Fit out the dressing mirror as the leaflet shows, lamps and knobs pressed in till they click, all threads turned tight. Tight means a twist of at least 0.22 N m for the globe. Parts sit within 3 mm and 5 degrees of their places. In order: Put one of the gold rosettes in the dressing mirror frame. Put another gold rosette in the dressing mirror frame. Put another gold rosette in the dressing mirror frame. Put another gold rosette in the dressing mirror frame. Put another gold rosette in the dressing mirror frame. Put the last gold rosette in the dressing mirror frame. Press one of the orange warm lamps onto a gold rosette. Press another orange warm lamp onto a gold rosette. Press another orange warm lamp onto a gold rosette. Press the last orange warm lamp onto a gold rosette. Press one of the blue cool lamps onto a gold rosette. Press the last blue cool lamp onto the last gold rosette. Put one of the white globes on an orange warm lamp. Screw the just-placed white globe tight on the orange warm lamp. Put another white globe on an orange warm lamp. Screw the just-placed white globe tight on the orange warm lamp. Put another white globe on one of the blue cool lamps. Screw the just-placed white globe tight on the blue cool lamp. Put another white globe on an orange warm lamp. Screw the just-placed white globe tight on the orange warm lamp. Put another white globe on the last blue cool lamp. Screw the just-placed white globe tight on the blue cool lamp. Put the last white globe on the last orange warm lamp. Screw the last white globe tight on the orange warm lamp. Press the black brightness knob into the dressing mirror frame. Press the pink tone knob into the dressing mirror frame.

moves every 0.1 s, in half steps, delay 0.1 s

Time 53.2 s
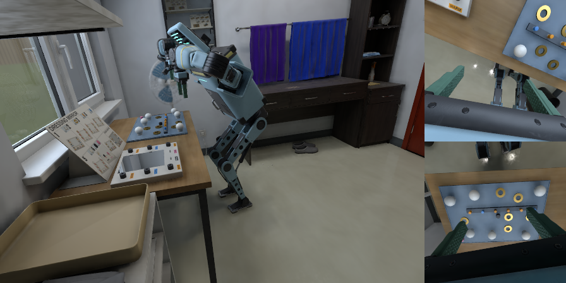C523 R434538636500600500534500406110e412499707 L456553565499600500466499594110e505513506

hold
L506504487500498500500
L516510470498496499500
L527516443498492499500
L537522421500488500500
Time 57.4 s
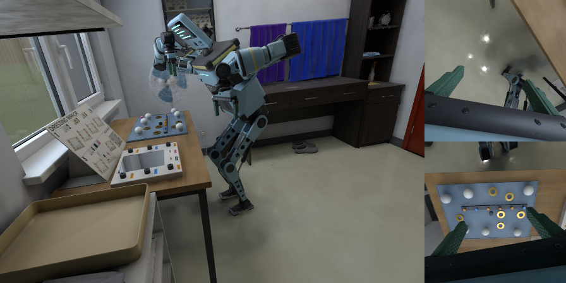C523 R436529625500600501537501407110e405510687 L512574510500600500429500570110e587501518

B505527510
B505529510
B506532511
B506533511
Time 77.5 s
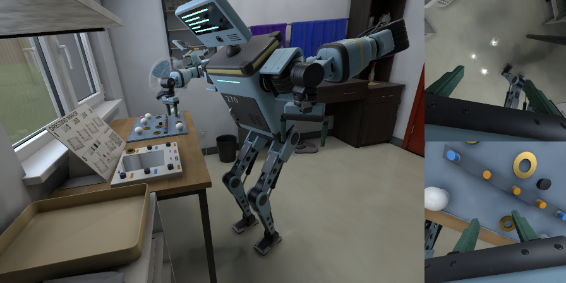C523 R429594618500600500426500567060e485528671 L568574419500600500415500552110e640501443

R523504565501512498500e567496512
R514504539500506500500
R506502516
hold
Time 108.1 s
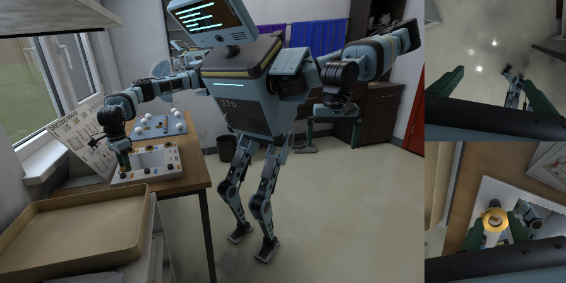C523 R405597444500600500429500570044e415535521 L586574408500600500406500534110e652501446

hold
hold
hold
hold
hold
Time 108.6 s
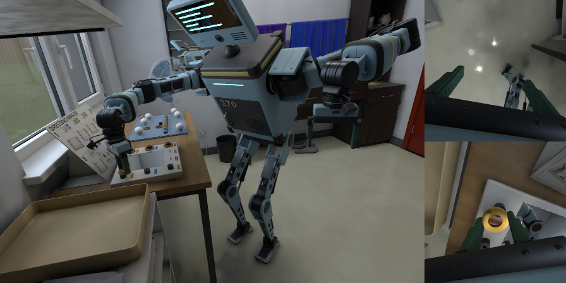C523 R404598443500600500429500570044e417536518 L586574408500600500406500534110e652501446

R494502501
R490504500
R490504500
R490502500
R489502502
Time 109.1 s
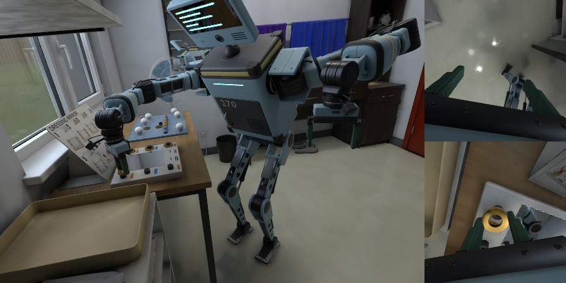C523 R403598443500600500429500570044e417536518 L586574408500600500406500534110e652501446

R492504502
R496506499
R498508499
R500510500
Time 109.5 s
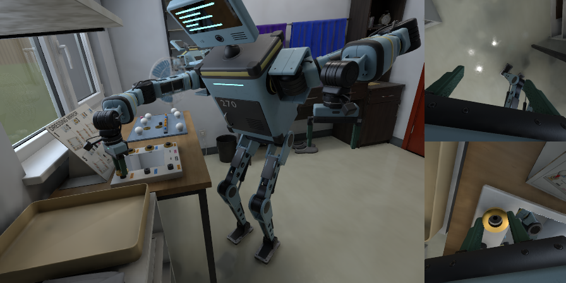C523 R401599443500600500429500570044e417536518 L586574408500600500406500534110e652501446

R499510502
R499510502
R500512500
R500512500
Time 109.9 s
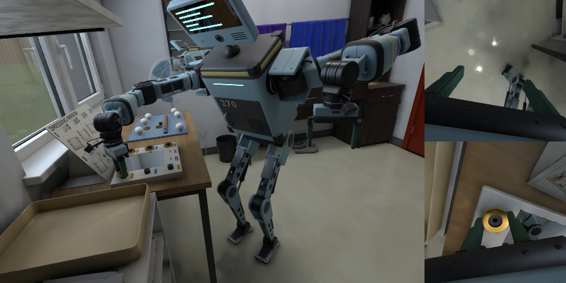C523 R401601443500600500429500570044e418537518 L586574408500600500406500534110e652501446

R500512500
R500512500
R501512498
R501510498
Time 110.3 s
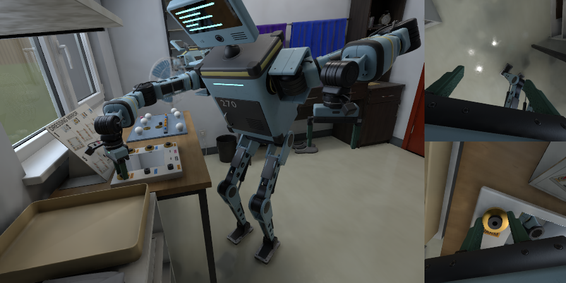C523 R401604443500600500429500570044e418539518 L586574408500600500406500534110e652501446

R500500500
hold
hold
hold
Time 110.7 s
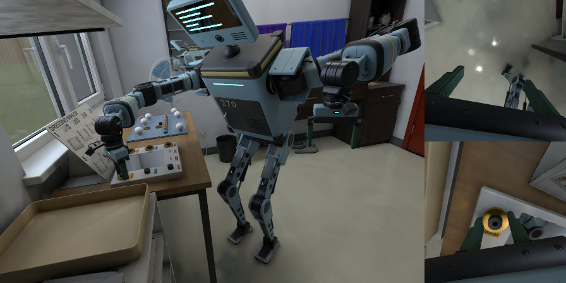C523 R401604443500600500429500570044e418539517 L586574408500600500406500534110e652501446

hold
hold
R500500500501500498516
hold
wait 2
